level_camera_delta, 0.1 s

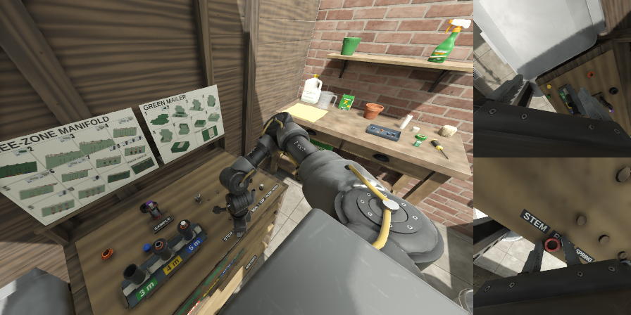R 9 667 326, 0 100 0, -12 0 99, 36. L -522 350 -21, 0 100 0, -7 0 100, 110. Base. Camera 696, 0 64 77, 100 0 0

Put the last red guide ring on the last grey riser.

R500500500500500500490 L500500500
